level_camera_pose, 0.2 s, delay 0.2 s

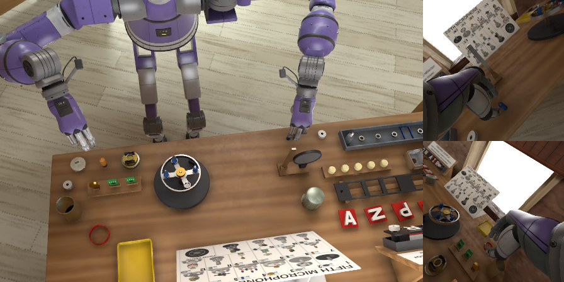R -313 904 472, 10 98 -19, 47 -21 -86, 22, tips 15 28 124, 24 65 125, 6 65 125, -10 40 66. L 299 1086 613, 0 100 -4, 11 4 99, 26, tips 15 -26 124, 24 -67 125, 7 -67 125, -10 -40 66. Base. Camera 1147, 2 89 46, 100 -3 0
R422726368510598481547479414022t500500500i500500500m500500500r500500500 L575771403500600496511504599026t500500500i500500500m500500500r500500500 B500500500

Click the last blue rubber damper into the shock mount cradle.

Ri500501500m500501500 L575776403500600496511504599026
